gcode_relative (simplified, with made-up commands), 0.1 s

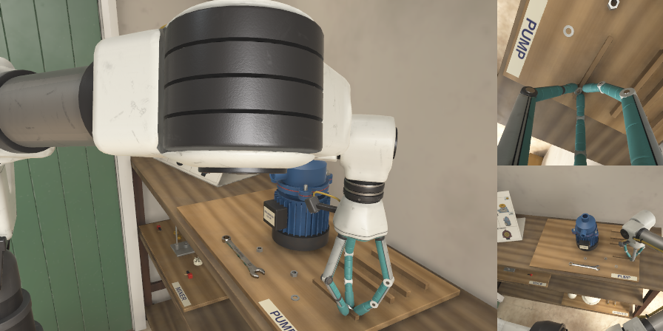R 569 -309 24, 0 0 -100, 100 4 0, 10, tips 0 -12 200, 9 6 199, -9 6 199. Camera 176 -742 460, 40 86 -31, 91 -42 1

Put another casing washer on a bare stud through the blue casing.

G91 G1 X0.0 Y0.0 Z0.0 A0.0 B0.0 C0.0 S0.0
M100 (middle) -1.9 0.5 -0.1
